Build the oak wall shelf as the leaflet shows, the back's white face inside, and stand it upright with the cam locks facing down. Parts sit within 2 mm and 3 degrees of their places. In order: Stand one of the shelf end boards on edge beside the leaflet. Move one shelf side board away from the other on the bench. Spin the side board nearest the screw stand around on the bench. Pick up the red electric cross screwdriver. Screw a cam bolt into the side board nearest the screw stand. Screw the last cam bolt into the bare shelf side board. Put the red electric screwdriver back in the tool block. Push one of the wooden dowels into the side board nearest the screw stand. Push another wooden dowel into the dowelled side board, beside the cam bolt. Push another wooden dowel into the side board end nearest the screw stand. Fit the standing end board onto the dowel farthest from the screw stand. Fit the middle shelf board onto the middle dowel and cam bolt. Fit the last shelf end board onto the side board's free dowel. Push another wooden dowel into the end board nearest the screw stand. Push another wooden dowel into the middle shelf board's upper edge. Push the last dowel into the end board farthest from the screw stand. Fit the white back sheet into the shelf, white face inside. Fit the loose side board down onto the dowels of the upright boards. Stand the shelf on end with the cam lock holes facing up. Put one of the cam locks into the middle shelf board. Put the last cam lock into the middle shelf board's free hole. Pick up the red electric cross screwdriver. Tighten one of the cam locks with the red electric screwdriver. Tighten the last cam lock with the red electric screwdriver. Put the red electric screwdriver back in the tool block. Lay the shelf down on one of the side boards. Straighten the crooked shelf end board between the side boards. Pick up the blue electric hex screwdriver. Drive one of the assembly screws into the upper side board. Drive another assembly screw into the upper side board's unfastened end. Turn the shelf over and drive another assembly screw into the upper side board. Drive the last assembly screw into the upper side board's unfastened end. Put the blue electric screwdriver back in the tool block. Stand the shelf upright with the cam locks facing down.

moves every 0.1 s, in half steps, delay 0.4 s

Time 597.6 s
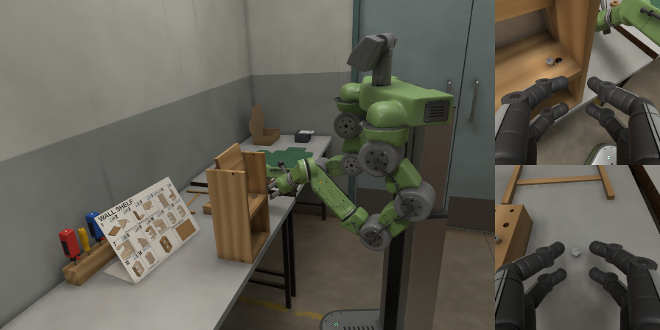C521 R464704670428562531539500592028t519478646i518522647m482522647r482478646e571650607 L516653566457561566584500554021t519519647i518482647m482481647r482519647e594661489

R473510509t500498502i500504502m500503502r500498502
R479514507t500499501i500503501m500503501
R488516503
R494512501
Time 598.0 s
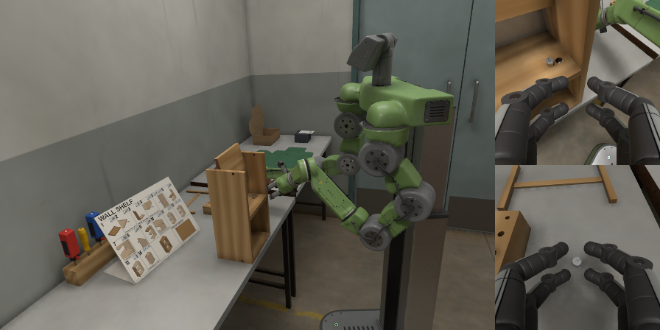C521 R459706672428562531540500592018t519482646i518516646m482516646r482483645e567649610 L516653566457561566584500554021t519519647i518482647m482481647r482519647e594661489

R498506499
hold
hold
Rt500503500i500497500m500497500r500503500
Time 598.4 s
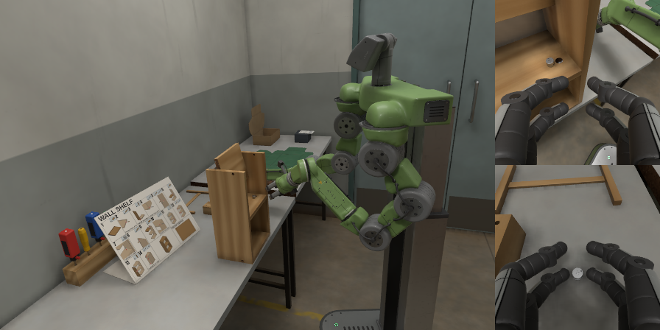C521 R454709674428562531540500592022t519481647i518518647m482519647r482482647e561648613 L516653566457561566584500554021t519519647i518482647m482481647r482519647e594661489

Rt500505500i500495500m500495500r500505500
Rt500505500i500495500m500495500r500505500
Rt500505500i500495500m500495500r500506500
Rt500505500i500495500m500495500r500506500
Rt500505500i500495500m500499500r500501500
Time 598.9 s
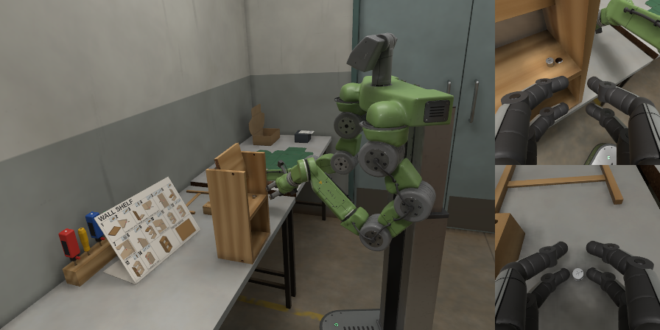C521 R454710674428562531540500592019t519483647i518517647m482518647r482483647e561648613 L516653566457561566584500554021t519519647i518482647m482481647r482519647e594660489

Rt500505500i500495500
Rt500505500i500495500
Rt500501500i500499500m500497499r500503499
Rt500503498i500495497m500492497r500508497
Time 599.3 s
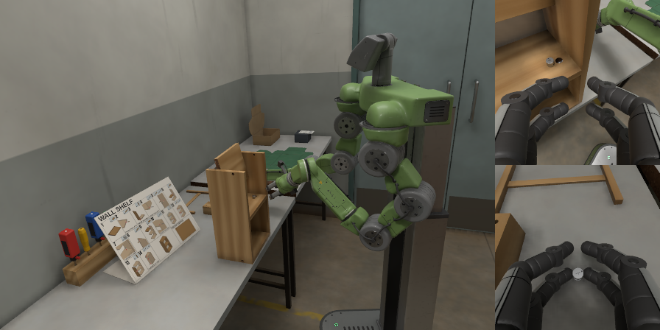C521 R454710674428562531540500592006t519489647i518511647m482514647r482487648e561648613 L516653566457561566584500554021t519519647i518482647m482481647r482519647e594660489

Rt500504497i500492496m500489496r500511496
hold
Rt500501499i500497499m500494498r500507498
hold
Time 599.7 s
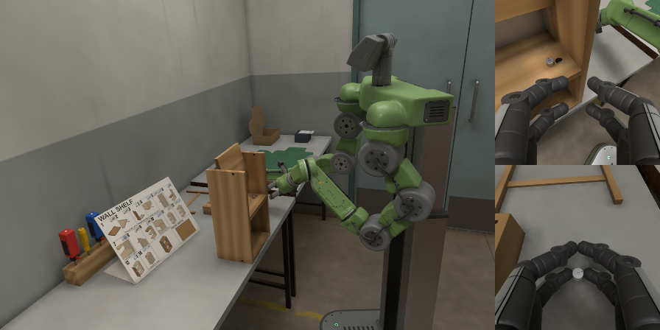C521 R454710674428562531540500592000t519493647i518508647m482514647r482486647e561648613 L516653566457561566584500554021t519519647i518482647m482481647r482519647e594661489

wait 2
R501480498 L500496487490494500500
R501460498 L497490475480488500500
R498448499500500503500 L494484462473482499500
R497448495501502506500 L492482453470480499500
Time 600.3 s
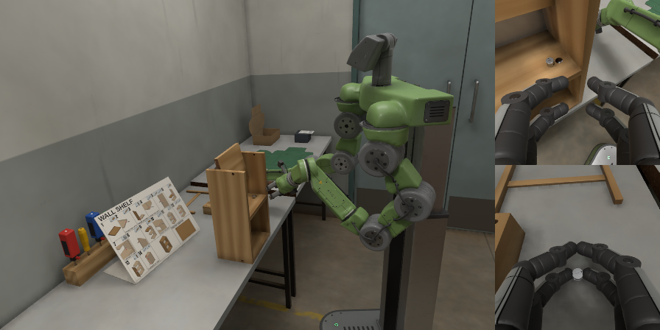C521 R454710674428562531540500592000t519493646i518506646m482513647r482487647e561648613 L516653566457561566584500554021t519519647i518482647m482481647r482519647e594661489

R493436489500504510500 L490482454472482501500
R488422483499506514500 L489484459476484499500
R483406479498510519500 L488484460478486498500
R483398476498510522500 L487484459479486501500
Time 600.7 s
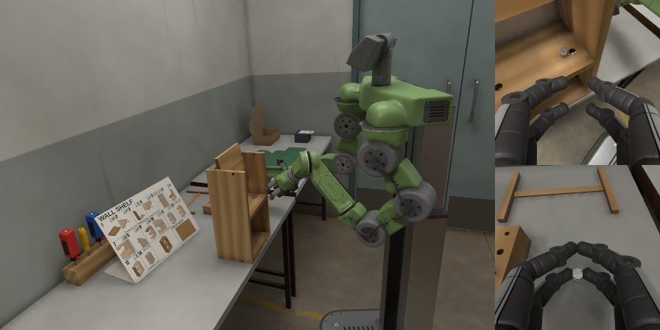C521 R454702674427561531540500592000t519493646i518506646m482513647r482487647e562647612 L514652560452571552578508562021t519519647i518482647m482481647r482519647e592658491

R485408478500508520500 L481482450476486501500e478482518
R489424481499508517500 L479480443474484500500
R491434483500506513500 L480482451478486498500
R491436483500506513500 L484484459481488498500
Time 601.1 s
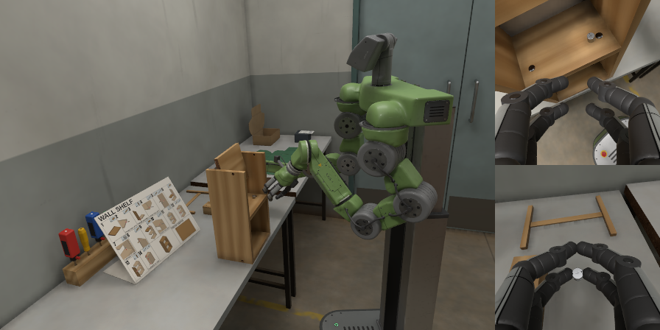C521 R451685670423553535545506589000t519493646i518506646m482513647r482487647e565645609 L512648551448579533571519568021t519519647i518482647m482481647r482519647e588652494

R492424478500506516500 L478480450480486500500
R490412474499506517500 L471476434474484500500e471484518
R493424477499506514500 L469476432477484500500
R495442481499506512500 L471480444480486500500
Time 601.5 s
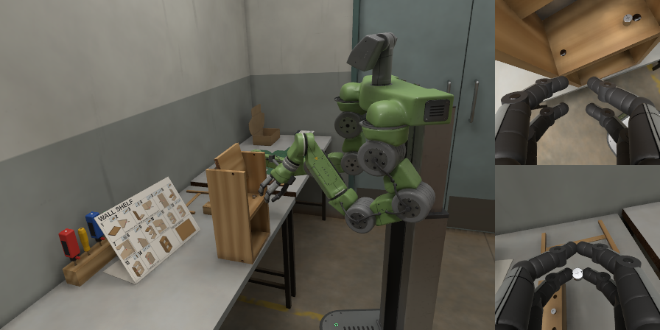C521 R448668667419544539548512587000t519493646i518506646m482513647r482487647e566642606 L507645540446583514564530570021t519519647i518482647m482481647r482519647e584648497

R493436479500506513500 L471482446483488499500
R493420474500506516500 L468480444484490500500
R495410468499506517500 L456474433486492499500
R496408466499506517500 L444470420487492500500e449484500
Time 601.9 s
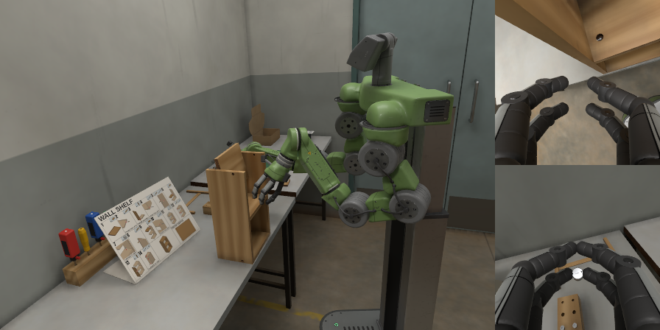C521 R446653662417535543551518584000t519493646i518506646m482513647r482487647e567640603 L501640526446584494557541571021t519519647i518482647m482481647r482519647e579644499

R498426470500504516500 L434470415490494500500e440486496
R497444475501504511500 L432472418496496499500e436484490
R498438473501504511500e489502491 L440476435e462488493
R502426466500504513500e487502490 L451480449500502500500
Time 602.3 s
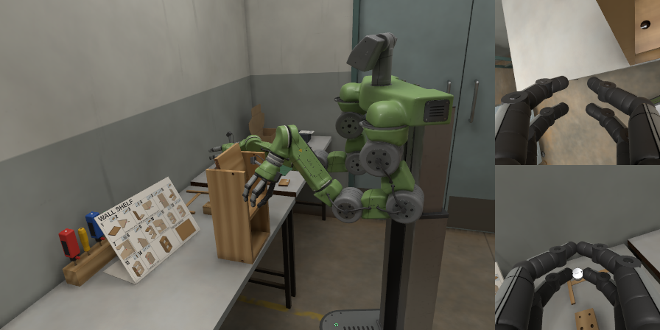C521 R444635657415526546552525582000t519493646i518506646m482513647r482487647e567638601 L492636513448583481552548570021t519519647i518482647m482481647r482519647e573639500

R505432468500504513500 L456482455
R505444471500504510500 L456482455503502500500
R506444467501502508500 L451484456504504501500
R508432458501502511500 L446484455506504502500
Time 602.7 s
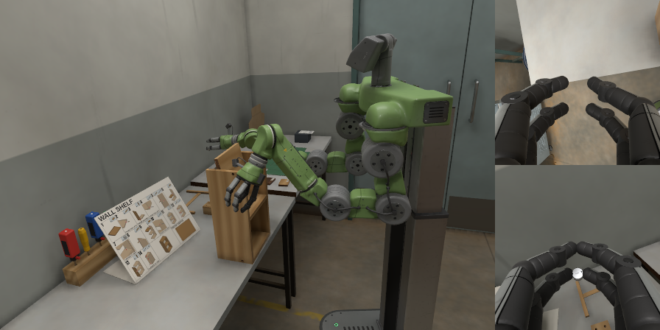C521 R443621651415518549552529580000t519493646i518506646m482513647r482487647e566637599 L478631497450583477551550570021t519519647i518482647m482481647r482519647e562635498

R513424444501502511500 L451486459506504502500
R520420432504502511500 L454486461506504499500
R526428429504500508500 L440484453508506499500
R526442434503498505500 L424482445510508500500
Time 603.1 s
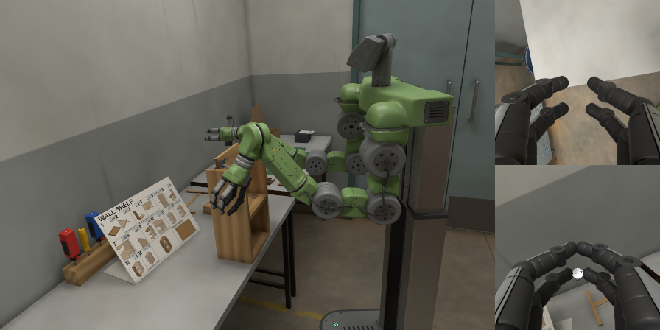C521 R444608644415511551552533579000t519493646i518506646m482513647r482487647e565636596 L467627488450585480554548570021t519519647i518482647m482481647r482519647e553630495

R523456445503496505500 L422482446512508501500
R518472458 L433484455510508500500
R510488480 L461490475
R507494495 L488494493502502504500
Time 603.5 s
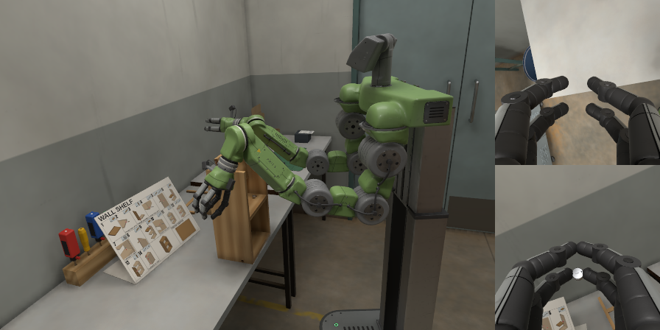C521 R448592630414504552550535579000t519493646i518506646m482513647r482487647e565634592 L455624478451586487557543570021t519519647i518482647m482481647r482519647e543624489

L503498502
hold
Re479524501 Le487510500
hold
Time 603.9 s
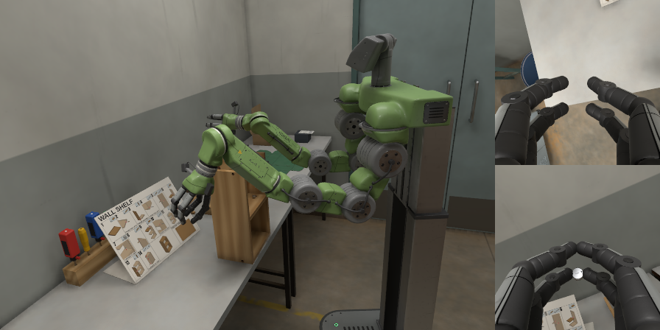C521 R451587622414502550548535581000t519493646i518506646m482513647r482487647e566634589 L443622470452587494560538570021t519519647i518482647m482481647r482519647e533616482

R501498496503500500500
R516484467504496498500
R535468433506492499500
R542464418507492501500
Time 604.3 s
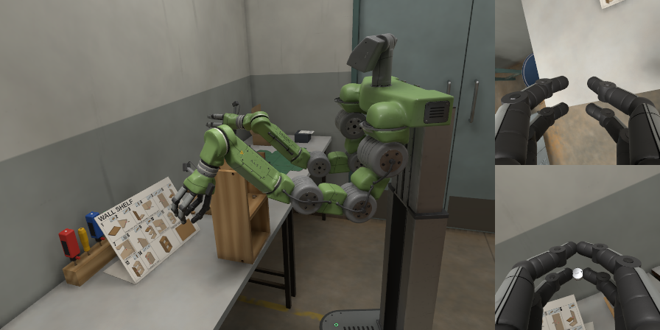C521 R451587623414502550548535581000t519493646i518506646m482513647r482487647e565635589 L443622471450586494560539570021t519519647i518482647m482481647r482519647e533617481

R538468420507492501500
R528476435507492498500
R520484449505492497500
R525492443505492497500
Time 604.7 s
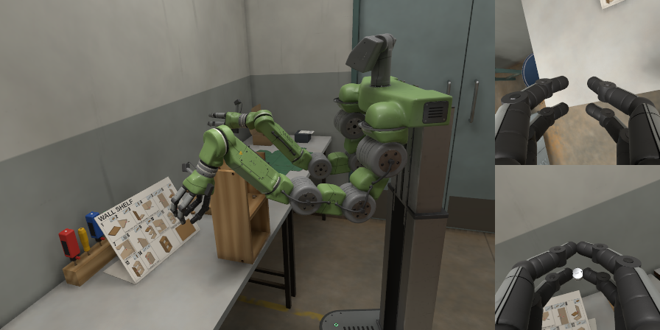C521 R455583613412501547545532583000t519493646i518506646m482513647r482487647e565636587 L443622471450587494560539570021t519519647i518482647m482481647r482519647e533618481

R536494429507488495500
R536496432508488493500
R529502447507490495500
R531516448506488492500
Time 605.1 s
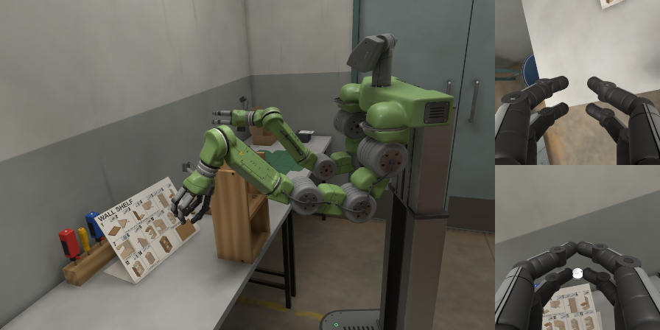C521 R461579599409500542541527587000t519493646i518506646m482513647r482487647e568636583 L443622470450587494560539570021t519519647i518482647m482481647r482519647e533618481

R535526439507486488500
R536530444507486488500
R530530455506488489500
R531536458506488487500
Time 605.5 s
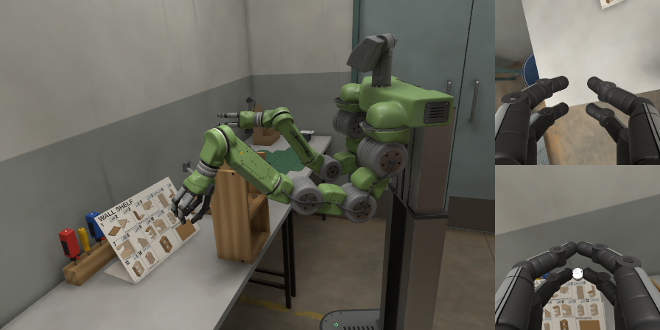C521 R468579585406502535535521592000t519493646i518506646m482513647r482487647e572637579 L443622470450586494560539570021t519519647i518482647m482481647r482519647e533618482

R533544458506486487500
R535548459504484485500
R534552460505484484500
R532548466504488485500
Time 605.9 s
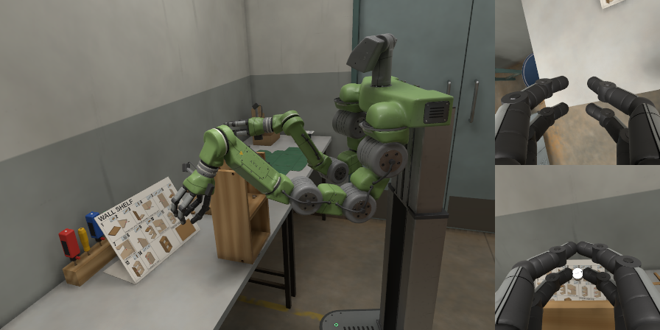C521 R474586574404509526527513595000t519493646i518506646m482513647r482487647e579639579 L443622471450587494560539570021t519519647i518482647m482481647r482519647e533618481

R528546471503488487500
R530558468504486482500
R537576463506482479500
R540576465505482481500
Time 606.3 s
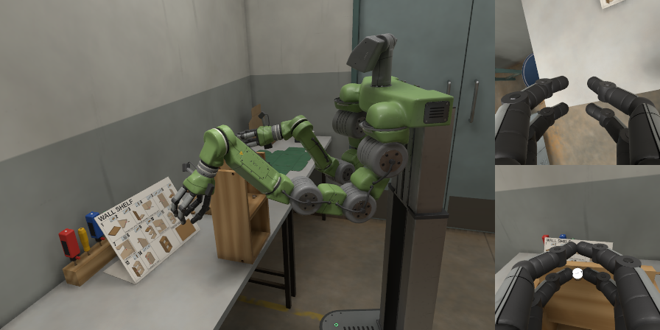C521 R481597564403518516517507598000t519493646i518506646m482513647r482487647e586642580 L443622471450587494560539570021t519519647i518482647m482481647r482519647e533618481

R535566472504484482500
R527556478502488484500
R525552481501490486500
R529566477501486483500
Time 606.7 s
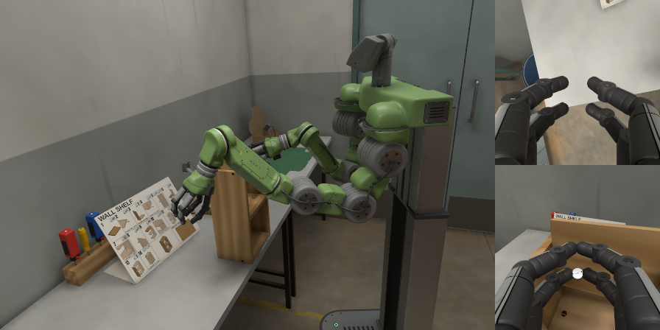C521 R488611556405530506507502600000t519493646i518506646m482513647r482487647e593645584 L443622470450587494560539570021t519519647i518482647m482481647r482519647e533618481

R537582473502482478500
R541594471503482477500
R542596472504482475500
R537588476503482477500
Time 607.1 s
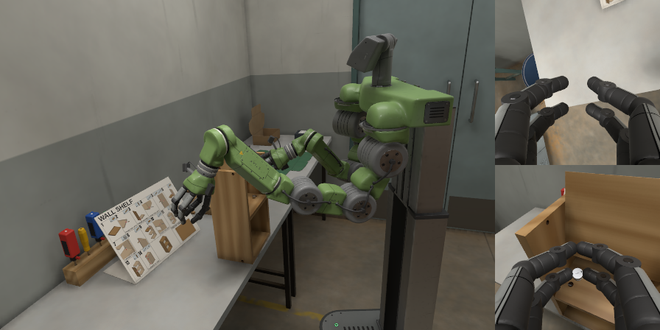C521 R494624551409541498497500600000t519493646i518506646m482513647r482487647e599647588 L443622471450587494560539570021t519519647i518482647m482481647r482519647e533618481

R530574481500484480500
R519544489
R508514496501496496500
hold
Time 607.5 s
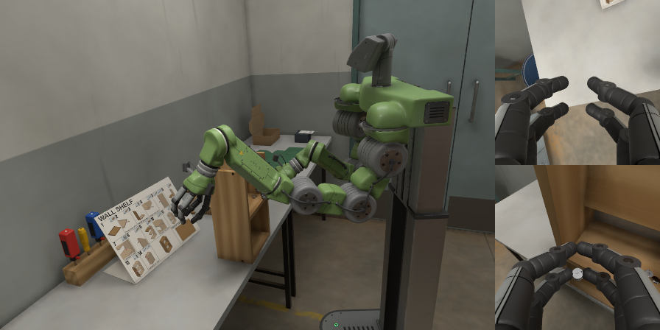C521 R503645545418556487484499599000t519493646i518506646m482513647r482487647e606648594 L443622471450586494560539570021t519519647i518482647m482481647r482519647e533618481

hold
hold
hold
hold
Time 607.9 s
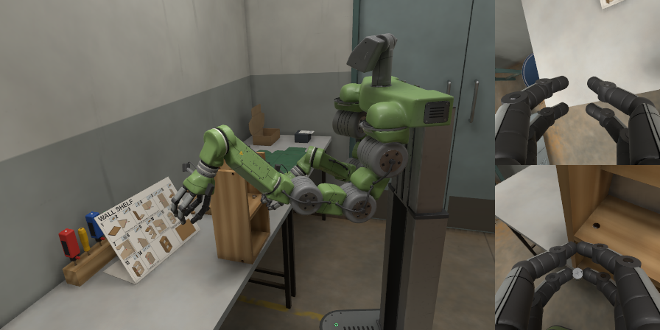C521 R506653542423562483478500598000t519493646i518506646m482513647r482487647e609649596 L443622471450587494560539570021t519519647i518482647m482481647r482519647e533618481

R500500503 L503498502
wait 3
R487498507e492508491 L502500501
R469498514
R456498517
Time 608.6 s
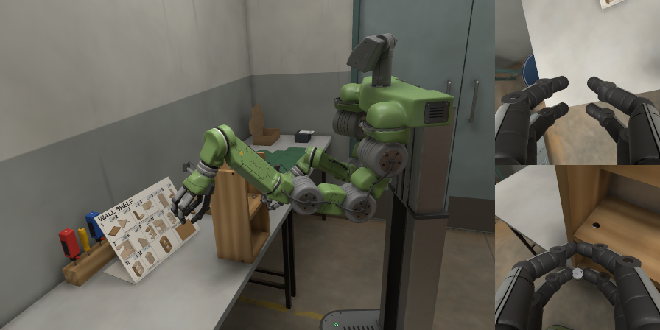C521 R506653543423562483478500598000t519493646i518506646m482513647r482487647e609649596 L443622471450587494560539570021t519519647i518482647m482481647r482519647e533618482

R451498517499500502500
R450500519
R448500520
R448500520
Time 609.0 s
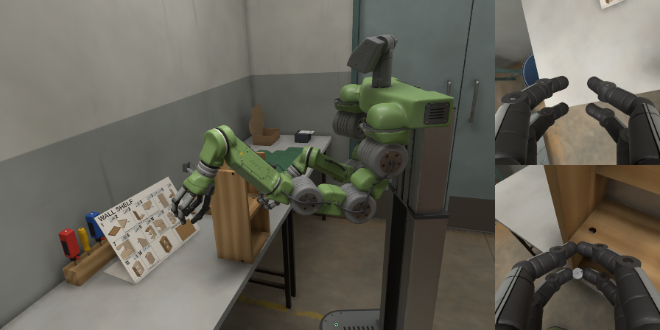C521 R501653544423562483478500598000t519493646i518506646m482513647r482487647e607650594 L443622471450586494560539570021t519519647i518482647m482481647r482519647e533618482

R450500519
R459508511
R471516505
R486518502
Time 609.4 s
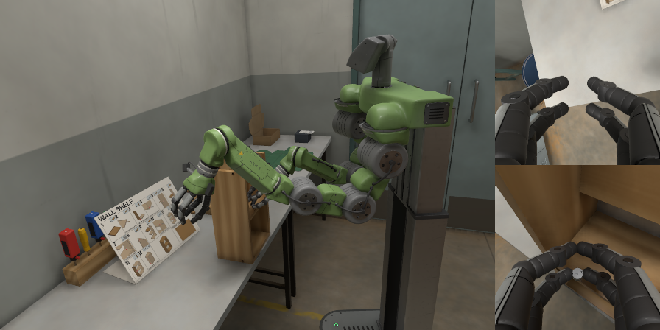C521 R489653548423562482478500598000t519493646i518506646m482513647r482487647e601650589 L443622471450586494560539570021t519519647i518482647m482481647r482519647e533618482

R497514500
hold
Re484526495
R502500501
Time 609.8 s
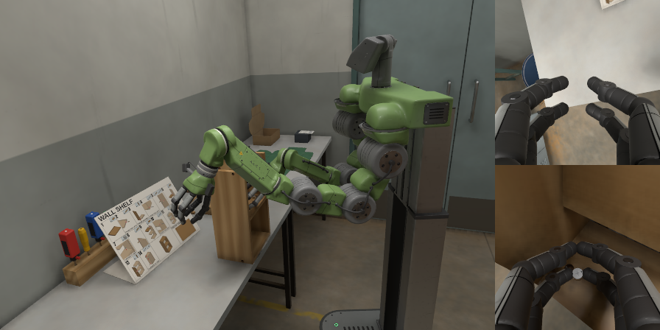C521 R481656550423562482478500597000t519493646i518506646m482513647r482487647e595650586 L443623471450587494560539570021t519519647i518482647m482481647r482519647e533618482

L502498501
hold
hold
Ri500498499m500495498r500506498
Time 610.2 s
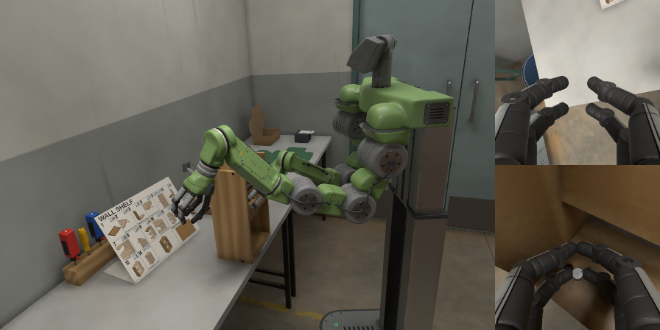C521 R481657550423561482478500597000t519493646i518506646m482513647r482487647e594652586 L443622471450586494560539570021t519519647i518482647m482481647r482519647e533618482

Rt500497500i500503500m500499499r500502498
Rt500491501i500510501m500504500r500497499
Rt500489501i500512501m500505500r500495500
Rm500505500r500494500
Rm500503500r500497500
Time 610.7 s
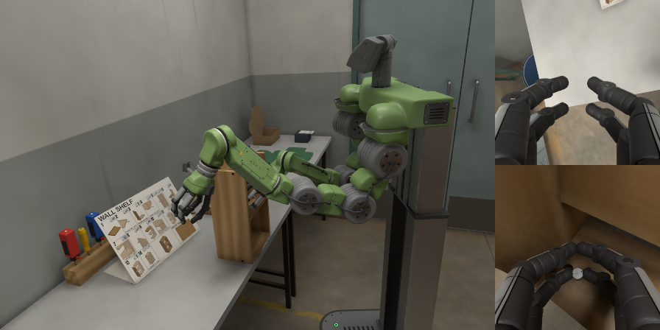C521 R481658550423561482478500598000t519493646i518506646m482513647r482487647e594653586 L443622471450587494560539570021t519519647i518482647m482481647r482519647e533618482

Rm500501500
hold
hold
hold
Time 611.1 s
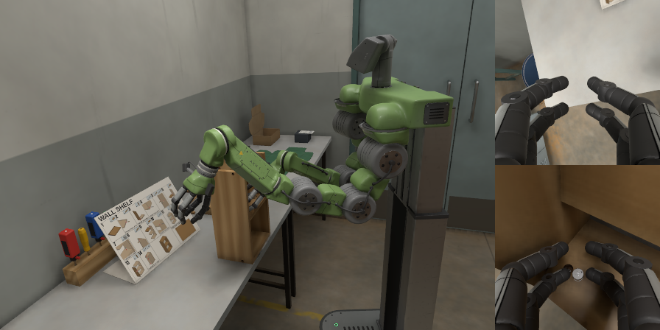C521 R480658550423561482478500598020t519482647i518518647m482518647r482482647e594653586 L443622471450587494560539570021t519519647i518482647m482481647r482519647e533618482

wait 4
R509484502 L512520494502496497500t500505500i500495500m500495500r500504500
R516472502 L520542488504494495500t500510500i500490500m500490500r500510500
R530474498 L520544488505494497500t500513500i500486500m500486500r500514500
R544486489 L520536490505492497500
R570494479 L527544488508488493500i500494500
R589498471 L534556486510486487500
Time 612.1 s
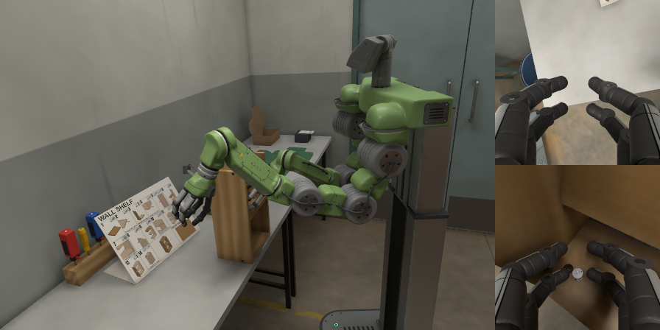C521 R481655550423561482478500598022t519481647i518519647m482519647r482482647e594652586 L444626470452587494559537572026t519521647i518479647m482479647r482521647e533619481

R588492465 L534562483511486486500
R574482461500502503500 L526562483508488486500
R538462451502502507500 L517552485507492488500
R507444447504504511500 L513542487506494489500
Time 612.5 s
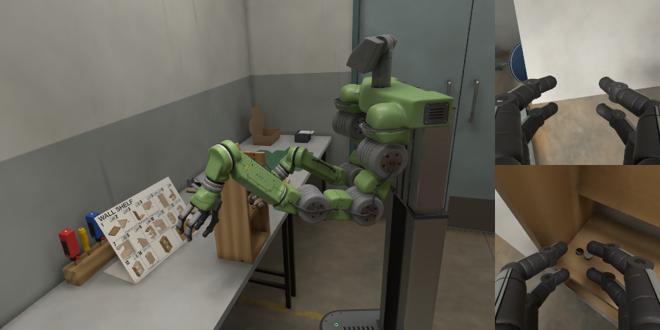C521 R493653547423561483478500598022t519481647i518519647m482519647r482482647e600652588 L449636467456589496555531578049t519532647i518467647m482467647r482533647e538624480

R493444454504504511500 L511544486504494488500
R493454464504502508500 L512548484504494488500
R491452463504504508500 L510530490503496492500
R488444457504506511500 L507508498500498497500
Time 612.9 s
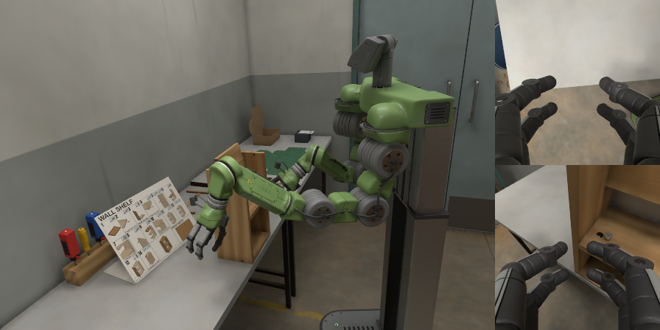C521 R505647538420558484479498598022t519481647i518519647m482519647r482482647e605651593 L454648464465594498551521583049t519533647i518467647m482467647r482533647e541628479

R487446459504504511500
R487452464504502511500
R484450465504504511500
R481444460504506511500
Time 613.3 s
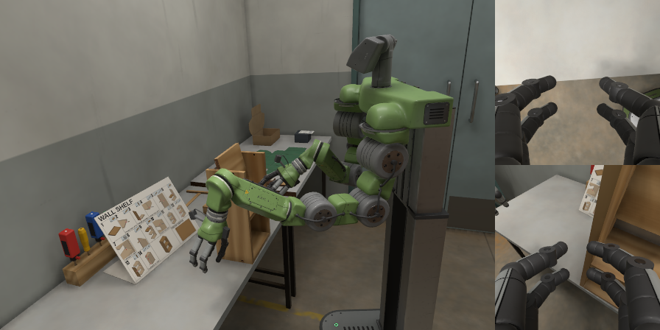C521 R502636529416553489483493598022t519481647i518519647m482519647r482482647e597648585 L456656461471596500549515586049t519533647i518467647m482467647r482533647e542630477

R473432451506506512500
R467424448506508515500
R469430455506506515500
R474444469506506512500
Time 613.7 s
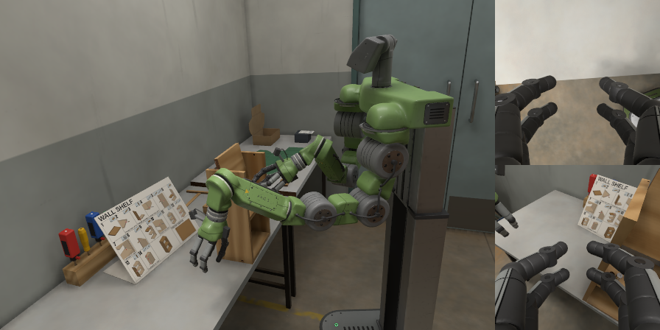C521 R498625521412547494487489599022t519481647i518519647m482519647r482482647e590644575 L456656461471596499549516586049t519533647i518467647m482467647r482533647e542630477

R470452479505506509500
R462448483505508509500
R445440492505510509500
R428436504507514511500
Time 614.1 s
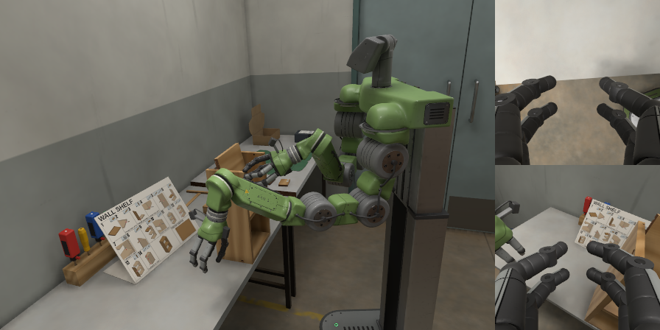C521 R491610510408538501494483598022t519481647i518519647m482519647r482482647e582637561 L456656461471596499549516586049t519533647i518467647m482467647r482533647e542630477

R424446529508514506500
R430460550506514502500
R449476552503510500500
R466486550501508498500
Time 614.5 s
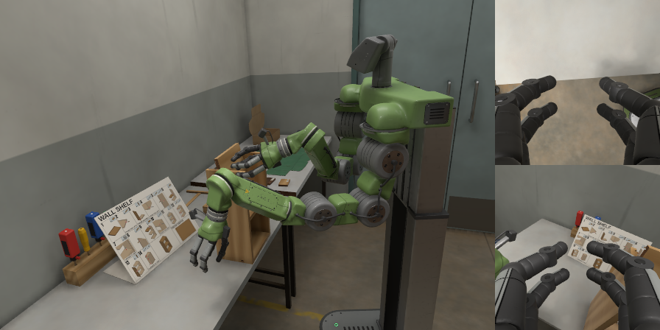C521 R481598508406532510503478598022t519481647i518519647m482519647r482482647e575629551 L456656461471596499549516586049t519533647i518467647m482467647r482533647e542630477

R469488559500508497500
R465486570501510496500
R470486568502508494500
R478488557501506496500
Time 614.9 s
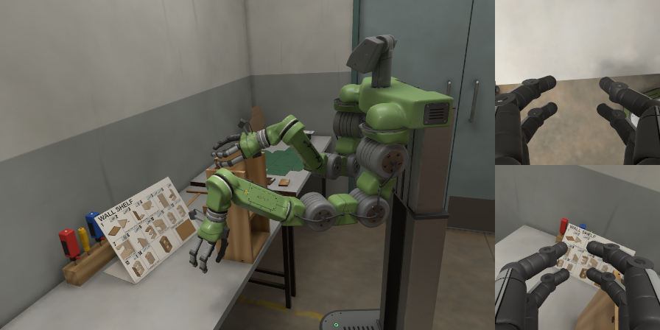C521 R467591516407531520512474596022t519481647i518519647m482519647r482482647e565621548 L456656461471596499549516586049t519533647i518467647m482467647r482533647e542630477

R490494533501504498500
hold
hold
hold
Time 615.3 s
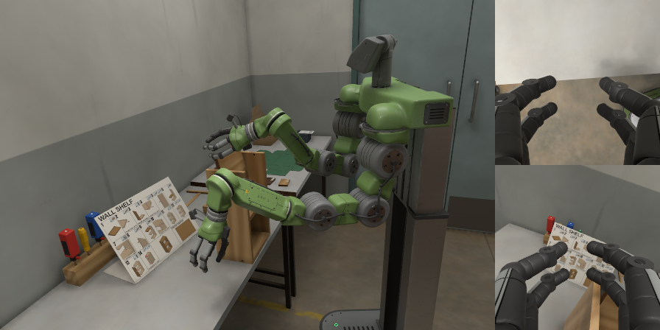C521 R460589530410534526517473595022t519481647i518519647m482519647r482482647e560619552 L456656461471596499549516586049t519533647i518467647m482467647r482533647e542630477

L503498502
hold
R503500505
R503500505
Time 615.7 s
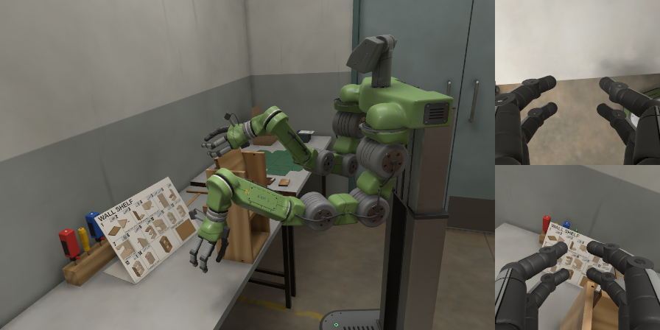C521 R459588532410534527518472594022t519481647i518519647m482519647r482482647e559618553 L456656461471596499549516586049t519533647i518467647m482467647r482533647e542630477

hold
hold
R494494531500504497500
R484488562501506496500
R485486574499506494500
